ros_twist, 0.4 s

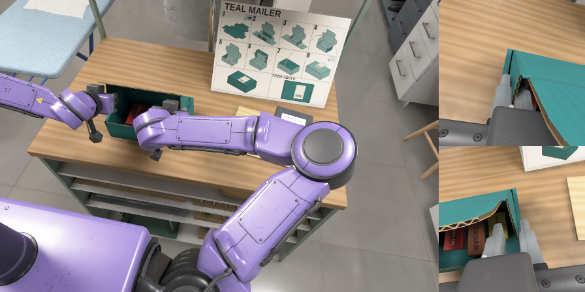R 507 -95 148, 79 2 -62, 3 -100 0, 22. L 537 117 123, 79 3 -62, 5 -100 2, 7. Camera 13 -270 749, 56 6 -83, 18 -98 6

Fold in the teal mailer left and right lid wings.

right_twist: {linear: {x: -0.023, y: -0.102, z: 0.071}, angular: {x: 0.40, y: 0.70, z: -0.02}}
right_gripper: {position: 0.022}
left_twist: {linear: {x: 0.000, y: 0.000, z: 0.000}, angular: {x: 0.00, y: 0.00, z: 0.00}}
left_gripper: {position: 0.006}
